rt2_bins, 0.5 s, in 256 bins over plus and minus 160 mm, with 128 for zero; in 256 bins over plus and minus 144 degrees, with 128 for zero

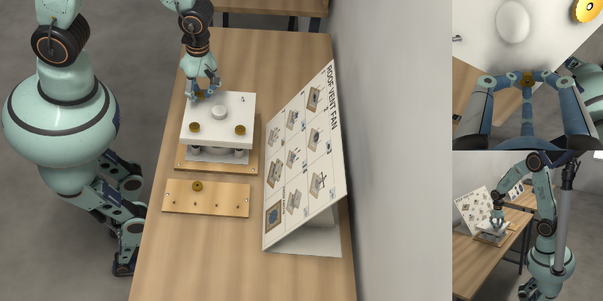R 316 -130 134, 0 0 -100, -97 23 0, 22, tips 0 -19 146, 15 10 146, -18 9 147. Base. Camera 160 -1111 1071, 15 62 -77, 98 -22 1

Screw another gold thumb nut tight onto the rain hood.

0 128 129 128 128 128 150 200 128 120 130 136 131 130 118 134 131 128 128 128
